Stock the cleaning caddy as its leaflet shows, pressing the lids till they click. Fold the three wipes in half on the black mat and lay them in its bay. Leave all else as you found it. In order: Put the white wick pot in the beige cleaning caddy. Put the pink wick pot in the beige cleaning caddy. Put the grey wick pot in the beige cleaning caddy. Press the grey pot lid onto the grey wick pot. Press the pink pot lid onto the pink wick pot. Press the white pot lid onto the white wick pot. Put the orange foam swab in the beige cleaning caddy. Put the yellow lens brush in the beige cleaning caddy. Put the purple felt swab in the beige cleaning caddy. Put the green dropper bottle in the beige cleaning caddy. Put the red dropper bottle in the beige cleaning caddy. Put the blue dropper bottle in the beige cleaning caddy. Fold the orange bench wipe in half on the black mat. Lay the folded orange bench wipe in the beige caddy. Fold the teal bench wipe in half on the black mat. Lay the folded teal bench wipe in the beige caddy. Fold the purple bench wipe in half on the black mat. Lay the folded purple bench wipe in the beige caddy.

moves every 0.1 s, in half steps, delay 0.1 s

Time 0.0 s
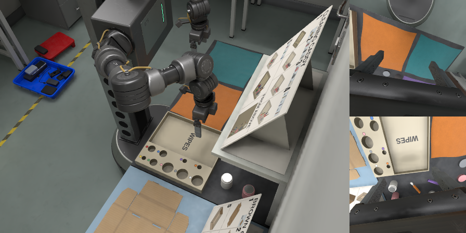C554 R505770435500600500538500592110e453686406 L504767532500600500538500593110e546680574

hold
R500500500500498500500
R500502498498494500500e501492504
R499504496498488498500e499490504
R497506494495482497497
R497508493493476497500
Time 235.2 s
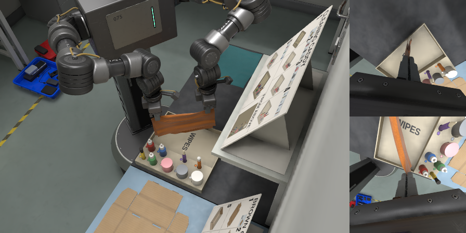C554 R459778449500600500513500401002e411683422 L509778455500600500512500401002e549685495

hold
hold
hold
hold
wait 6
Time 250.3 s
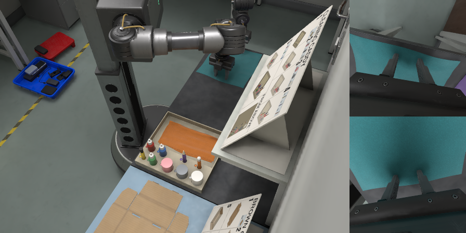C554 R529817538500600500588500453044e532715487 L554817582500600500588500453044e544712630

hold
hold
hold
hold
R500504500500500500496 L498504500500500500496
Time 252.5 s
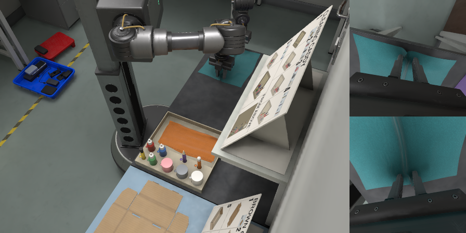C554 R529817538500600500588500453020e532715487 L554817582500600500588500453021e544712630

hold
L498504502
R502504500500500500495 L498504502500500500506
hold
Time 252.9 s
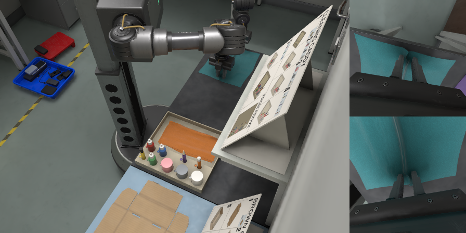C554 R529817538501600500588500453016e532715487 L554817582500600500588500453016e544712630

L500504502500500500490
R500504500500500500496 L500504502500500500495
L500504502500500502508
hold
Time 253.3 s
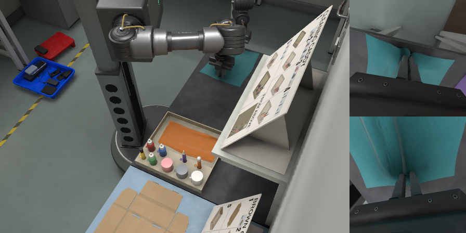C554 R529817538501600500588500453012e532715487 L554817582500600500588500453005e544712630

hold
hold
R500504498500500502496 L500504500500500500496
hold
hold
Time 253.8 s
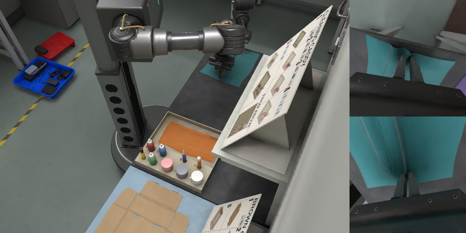C554 R529817538500600500588500453007e532715487 L554817582500600500589500453012e544712630

hold
R500504500500500500495 L500504502500500500495
hold
hold
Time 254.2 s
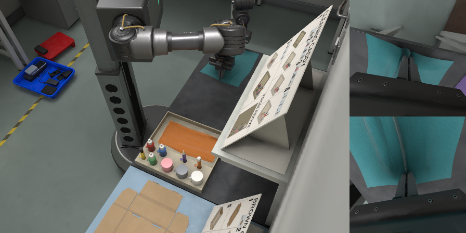C554 R529817538500600501588500453002e532715486 L554817582500600500589500453002e544712630

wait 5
R502494498 L502494502
R505482495 L504482499
R509468494e503488493 L506466499e500468498
R509458494 L506458497
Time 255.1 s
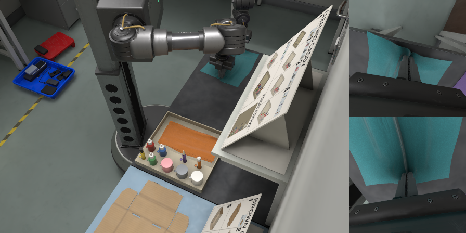C554 R530816538500600501588500453002e532713486 L554816582500600500589500453002e544711631

R509456492 L509454494
R513454491e499450494 L513454493
R515458491e498452498 L515458493
R518458490 L517460493
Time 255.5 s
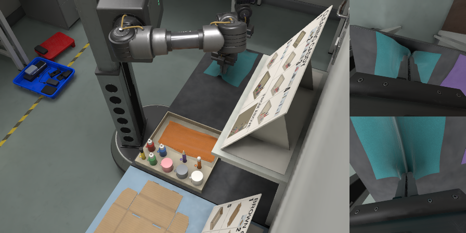C554 R532807536500600501588500453002e532707483 L556807581500600500589500453002e544704630

R518460488 L518460490
R518460486 L520460488
R518462488 L520462490
R520466490 L518466490
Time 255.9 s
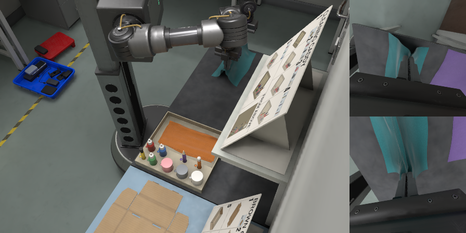C554 R536799534500600501588500453002e531699481 L560798579500600500589500453002e544698629

R520470490 L518468490
R518472488 L518472490
R516472489 L518474490
R516474489 L518474490
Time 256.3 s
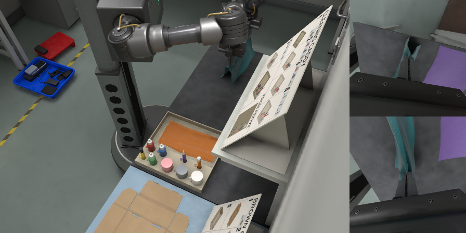C554 R540792532500600501588500453002e530694478 L563792577500600500589500453002e544694627

R517478491 L515478493
R515482493 L513482493
R507490497 L507490497
hold
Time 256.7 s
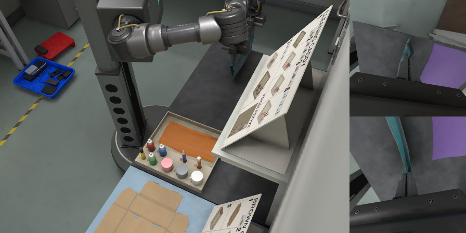C554 R543787530500600501588500453002e530691477 L567787575500600500589500453002e543691625

hold
hold
hold
hold
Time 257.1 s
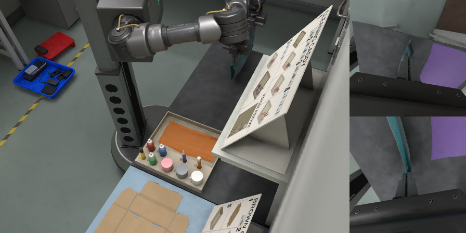C554 R544787530500600501588500453002e530691476 L567787575500600500588500453002e543691625

hold
hold
hold
hold
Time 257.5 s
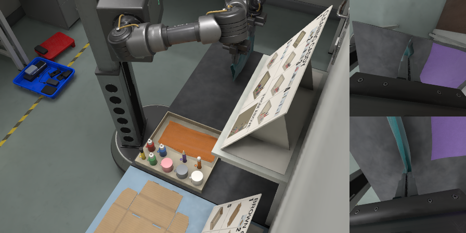C554 R544787530500600501588500453002e530691477 L567787575500600500588500453002e543691625

hold
hold
hold
hold
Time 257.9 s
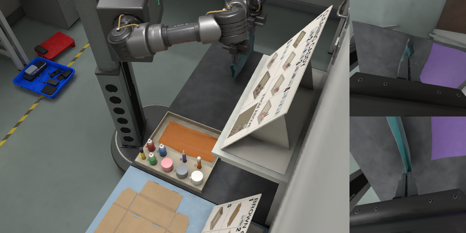C554 R544787530500600501588500453002e530691477 L567787575500600500588500453002e543691625

hold
hold
hold
hold
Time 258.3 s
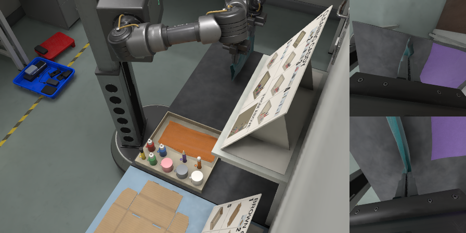C554 R544787530500600501588500453002e530691477 L567787575500600500588500453002e543691625

hold
hold
hold
hold
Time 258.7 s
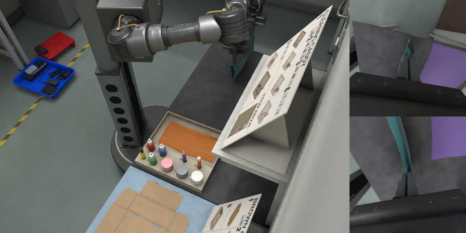C554 R544787530500600501588500453002e530691477 L567787575500600500588500453002e543691625

hold
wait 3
R496508501 L498508502
R493516503 L493516503
R487524507498500498500 L487524507
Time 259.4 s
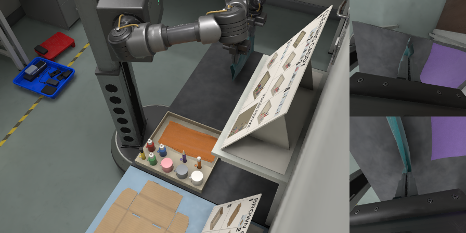C554 R543787530500600501588500453002e530691477 L567787575500600500588500453002e543691625

R483528509 L483528509500500498500
R480530510497500496500 L478532512499500496500
R476532513497500494500 L476532515497500494500e500516520
R472534514497500494500 L474532515497500494500
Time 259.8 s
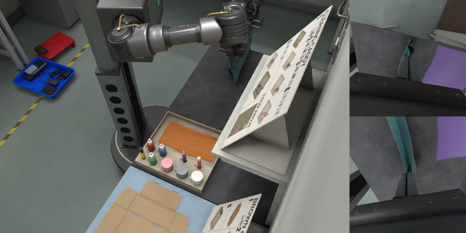C554 R540793532501600499588499453002e531695479 L564793576501600500589499453002e544695627

R472534514497500494500 L472532516497500494500
R472532514497500494500 L472532516497500494500
R472532514497500494500 L474532515497500494500
R474532513497500494500 L474532515497500494500
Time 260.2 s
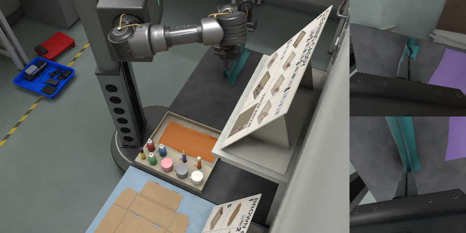C554 R535800535505600497588494453002e531700484 L558800579505600497588494453002e543699632

R474532513497500494500 L474532515497500494500
R474530513497500494500 L472530514497500494500
R472528514497500494500 L474528513499500494500
R474528513497500494500e499514535 L476528515499500494500
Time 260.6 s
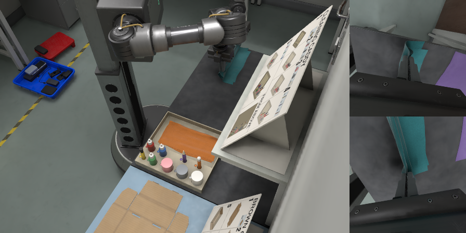C554 R529806538509599496588490454002e532705490 L553806582509599495588490454002e543704637

R474528513497500494500e497520537 L474528515497500494500
R474528513497500494500e497522537 L474528515497500494500
R474526513497500496500 L474528513497500494500
R480522510497500496500 L480522512
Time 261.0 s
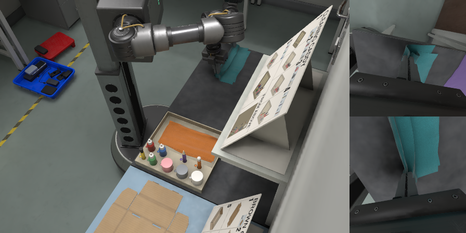C554 R524812540513599494587485454002e531710498 L548812585513599493588486454002e542709640

R483518507497500496500 L483516509499500496500
L491510504e500504502
Le502500498
hold
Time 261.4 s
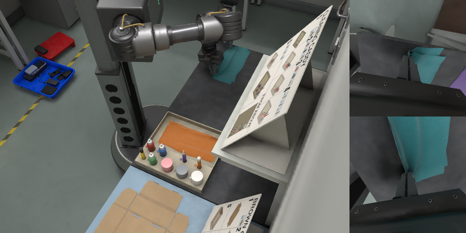C554 R521815543516598492587483454002e530712503 L544815587515598492587483454002e542712642

hold
R502502498 L502498502500500500500
hold
hold
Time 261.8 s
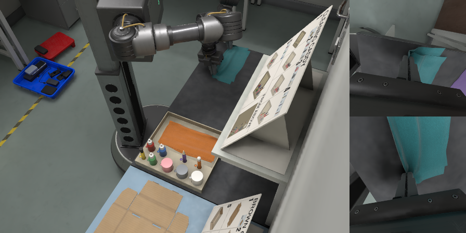C554 R521816542515599492587483454002e530713503 L544816587515599492587483454002e542712642

L502500500
R500502498500500500510 L502500500500500500510
R498502498500500502507 L500500500500500502507
R496500501500500502508 L496500503502500502508
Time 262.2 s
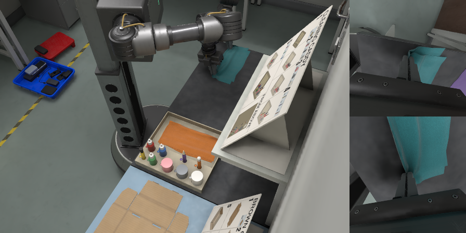C554 R521816542516598492587483454007e530713503 L544816587515599492587483454006e542712642

R493498505501500504500 L493500503503500504500
R489500506503500504512 L489500504503500504512
R485500507503500504500 L485500507501500504500
R483500509503500504505 L483500509501500504506
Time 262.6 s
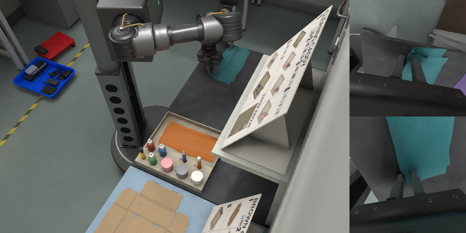C554 R519816543513599493588485454021e530713502 L543816588513599493588485454020e542712642

R482500510501500504500 L482500510503500504500
R482498510503500506505 L483498509503500504504
R485494507 L485494507503500504500
R491488504503500504503 L489488506503500506504
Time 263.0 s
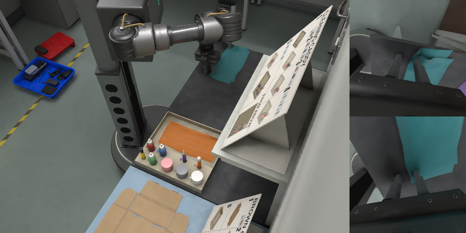C554 R516816545510599495588488454031e530714503 L539816589511599495588488454031e541712643

R496484503501500504500 L496484501
R504482499501500504500 L504482497503500504500
R511484494503500504500 L509484494503500504500
R517488491503500506500 L517486491501500506500
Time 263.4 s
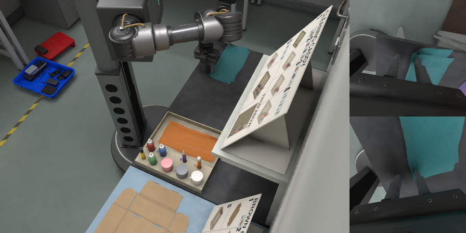C554 R515813545508600496588491454034e531712502 L538813590508600496588491453035e542709642

R515492491 L515492491501500504500
hold
L500500500
hold
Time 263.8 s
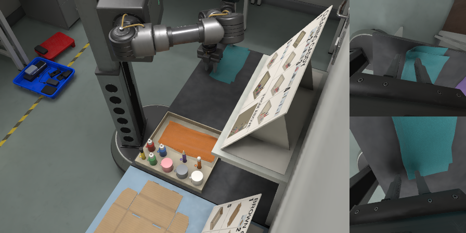C554 R517811544505600497588494454034e531710497 L541811589505600497588494453035e542708641

hold
R499506496 L498504492
R497512493502500502503 L499510484502500502500e507502474
R495518493503500504500 L500514480503500504500
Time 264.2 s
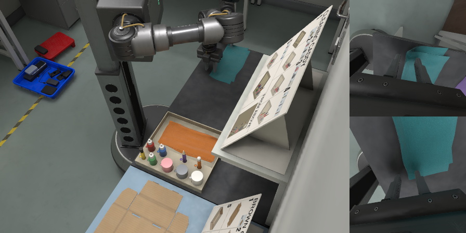C554 R517812544505600497588494454034e531711497 L541811588505600497588494453035e542708641

R494518491503500504500 L500514478
R495518493 L498516480501500504500
R497512496500500502500 L499514482
R500510498500500502500 L500512488500500502500
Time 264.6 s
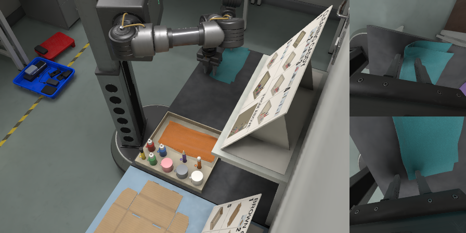C554 R516815542503600499588496453037e531714495 L541814584503600499588497453035e544710635

R500508500 L501510494
R500508500 L500510500
R500506500 L500508502
R500504500
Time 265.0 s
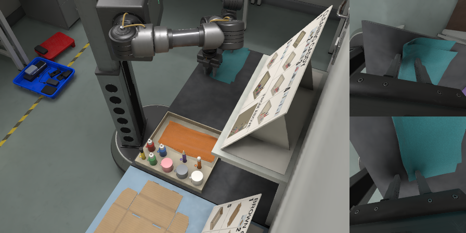C554 R516817542502600499588497453037e531716494 L541817582502600499588498453035e544712633

L500502500
R502502500 L498502502
R504502499 L497502505
R506502501 L495502507
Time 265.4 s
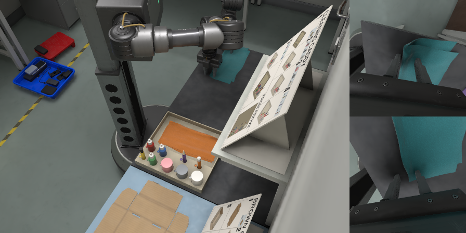C554 R516817542503600499588497453037e531716494 L541817583502600499588497453035e544712633

R508502500 L493502507
R508502500 L493502507
R508502500 L493502507
R508502500 L495502507
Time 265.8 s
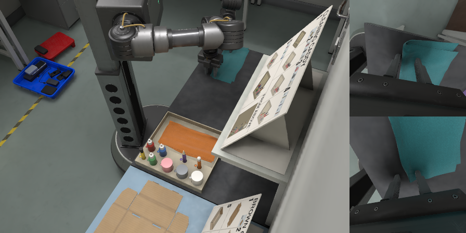C554 R517817542502600499589497454036e531716494 L540817584503600498588497453035e544712634

R508502500 L495502507
R506502501 L496502509
R506502501 L496502509
hold
